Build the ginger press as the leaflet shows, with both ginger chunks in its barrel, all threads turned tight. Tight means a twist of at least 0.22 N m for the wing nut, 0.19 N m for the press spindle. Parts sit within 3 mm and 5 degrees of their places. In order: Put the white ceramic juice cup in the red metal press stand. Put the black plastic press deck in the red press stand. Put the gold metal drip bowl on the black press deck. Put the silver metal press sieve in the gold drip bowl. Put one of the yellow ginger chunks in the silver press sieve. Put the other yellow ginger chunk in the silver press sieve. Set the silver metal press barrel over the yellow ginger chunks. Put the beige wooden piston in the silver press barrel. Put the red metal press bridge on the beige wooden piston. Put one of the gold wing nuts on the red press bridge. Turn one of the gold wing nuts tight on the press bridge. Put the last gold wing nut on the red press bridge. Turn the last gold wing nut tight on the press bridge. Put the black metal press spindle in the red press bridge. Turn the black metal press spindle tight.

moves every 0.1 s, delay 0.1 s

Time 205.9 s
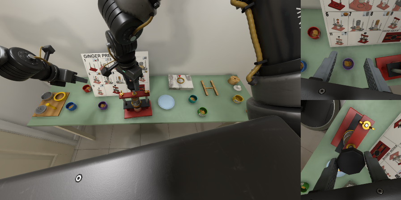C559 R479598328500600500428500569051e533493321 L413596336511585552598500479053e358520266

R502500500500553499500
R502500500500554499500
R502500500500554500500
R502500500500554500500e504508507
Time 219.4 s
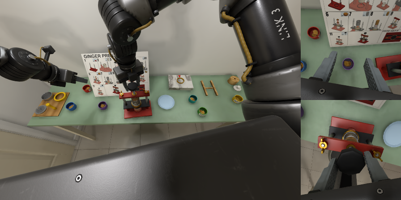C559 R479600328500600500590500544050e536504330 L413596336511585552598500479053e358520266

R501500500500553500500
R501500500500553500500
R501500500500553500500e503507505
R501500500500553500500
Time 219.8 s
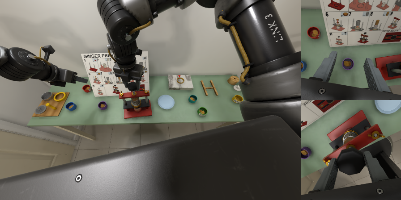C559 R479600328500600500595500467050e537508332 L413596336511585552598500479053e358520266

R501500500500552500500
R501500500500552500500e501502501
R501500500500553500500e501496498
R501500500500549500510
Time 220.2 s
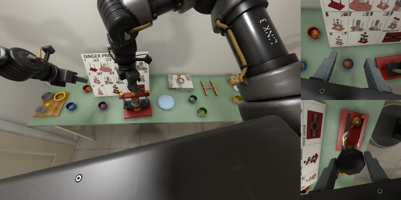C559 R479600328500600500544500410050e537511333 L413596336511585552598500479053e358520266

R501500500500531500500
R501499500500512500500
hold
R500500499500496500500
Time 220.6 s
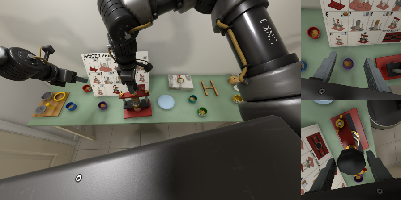C559 R479600328500600500497500400060e537511334 L413596336511585552598500479053e358520266

R500500499500477500500
R500500500500458500500e499491496
R500500500500449500500
R500500500500448500500
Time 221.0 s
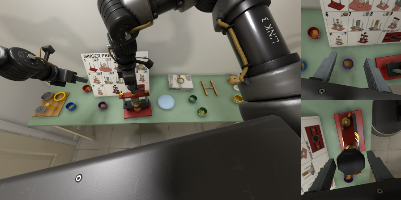C559 R479600328500600500529500404060e537510333 L413596336511585552598500479053e358520266

R500500500500447500500e499490494
R500499500500447500500
R501499499500448500500
R500500499500447501500
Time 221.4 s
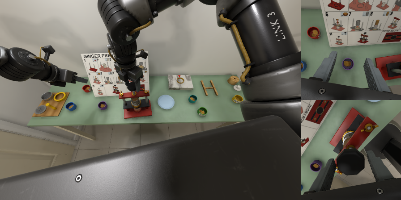C559 R479600328500600500588500452060e536506330 L413596336511585552598500479053e358520266

R500500500500448501500e498489493
R501500500500448500500
R500500500500447500500
R500500500500447500500
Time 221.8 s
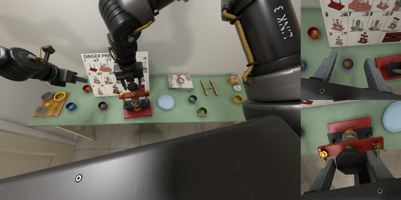C559 R479600328500600500596500529060e535502328 L413596336511585552598500479053e357520266

R500499501500448500500
R500499500500448500500e496489491
R501500500500448500500
R500500499500447500500
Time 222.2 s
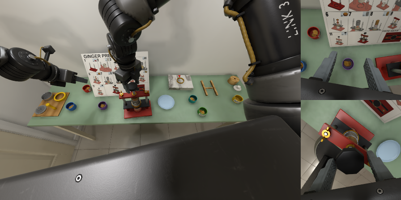C559 R479600328500600500547500588060e534498325 L413596336511585552598500479053e358520266

R500500499500448501500e496491491
R501500500500447501500
R501499500500447500500
R500499500500447500500
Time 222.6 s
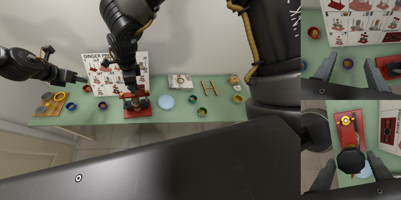C559 R479600328500600500471500596060e532494321 L413596336511585552598500479053e358520266

R500500500500448500500
R500500500500448500500e498498498
R500500500500447500500
R500500500500450500500
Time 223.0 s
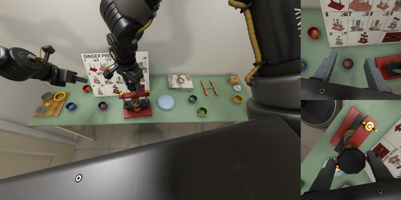C559 R479600328500600500412500548060e530492319 L413596336511585552598500479053e358520266

R501500500500469500500
hold
R500499500500499500500
R500500500500500500486
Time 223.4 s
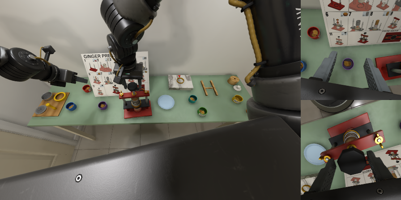C559 R479600328500600500400500502060e530491317 L413596336511585552598500479053e358520266

R500500500
hold
hold
hold
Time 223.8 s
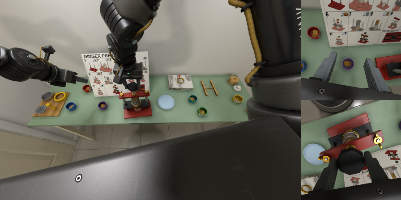C559 R479600328500600500400500502051e530491317 L413596336511585552598500479053e358520266

hold
R501500500500521499500
R501500500500542499500
R502500500500550500500
R502500500500550500500
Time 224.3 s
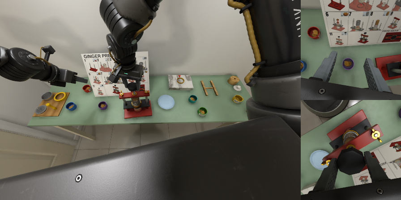C559 R479600328500600500405500531050e530492319 L413596336511585552598500479053e358520266

R502500500499550500500e504507507
R502500500500551500500
R502500500500551500500
R502500500500550500500
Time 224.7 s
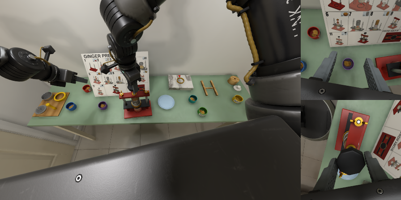C559 R479600328500600500452500587050e533495322 L413596336511585552598500479053e358520266

R501500500500550500500
R501500500500551500500
R502500500500550500500e503507506
R501500500500550500500
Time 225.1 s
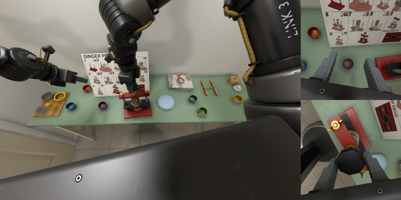C559 R479600328500600500533500594050e535500327 L413596336511585552598500479053e358520266

R501500500499550500500
R502500500499550500500
R501500500500550500500e502508505
R501500500500550500500
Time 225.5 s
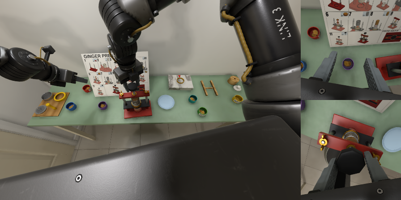C559 R479600328500600500584500555050e536503329 L413596336511585552598500479053e358520266

R501500500500550500500
R501500500500550500500
R501500500500550500500e502507505
R501500500500550500500
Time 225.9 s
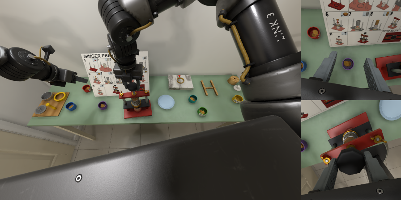C559 R479600328500600500599500483050e537507331 L413596336511585552598500479053e358520266

R501500500500550500500
R501500500500547500500
R501500500500530500500
hold
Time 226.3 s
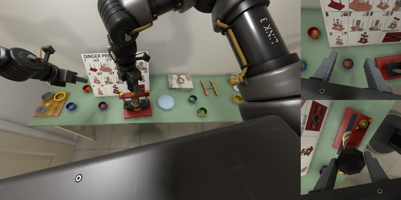C559 R479601328500600500563500422051e537511334 L413596336511585552598500479053e358520266

hold
hold
R501500500500501500514
hold
hold
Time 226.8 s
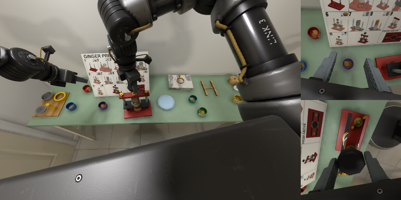C559 R479601328500600500555500417050e537512334 L413596336511585552598500479053e358520266

hold
hold
hold
R500490499e502491496
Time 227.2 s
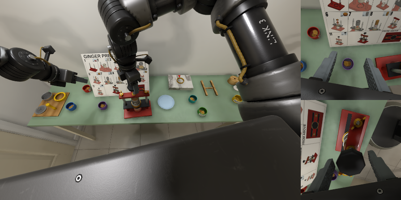C559 R479601328500600500555500416064e537512334 L413596336511585552598500479053e357520266

R500474499e505480491
R501466491e506474488
R503470476e505470484
R505479463e503474485
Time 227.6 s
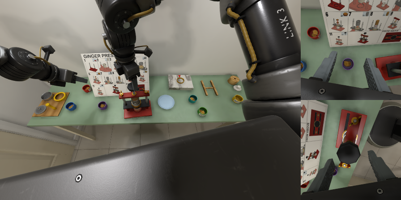C559 R479589323500600501555501416064e539501329 L413596336511585552598500479053e358520266

R506487454e500483489
R506492450e496489491
R506494449499500500500e493491491
R505496461e493493493
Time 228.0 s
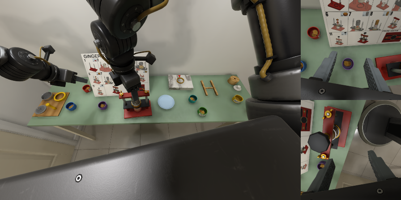C559 R482584306500600501555501416064e538496325 L413596336511585552598500479053e358520266

R503498481
hold
hold
hold
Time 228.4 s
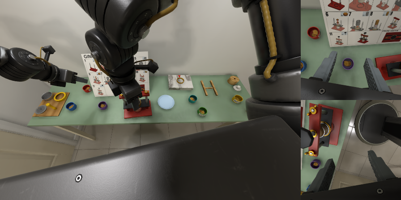C559 R483584298500600500555501416064e537494323 L413596336511585552598500479053e358520266

hold
R500500499
R499500499
hold
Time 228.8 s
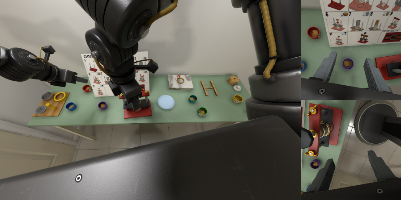C559 R483584298500600500555500416064e537494323 L413596336511585552598500479053e358520266

hold
hold
hold
hold
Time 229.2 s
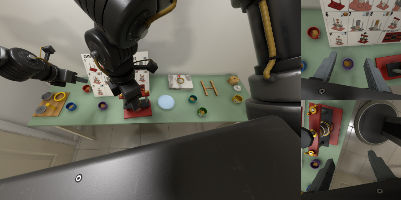C559 R482584298500600500555500416064e536494323 L413596336511585552598500479053e358520266

hold
hold
hold
hold
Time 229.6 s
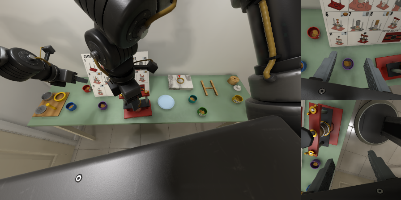C559 R482584298500600500555500416064e536494323 L413596336511585552598500479053e358520266

hold
hold
hold
hold
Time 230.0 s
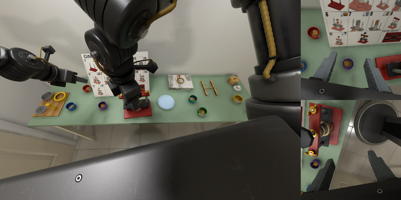C559 R482584298500600500555500416064e536494323 L413596336511585552598500479053e358520266

done
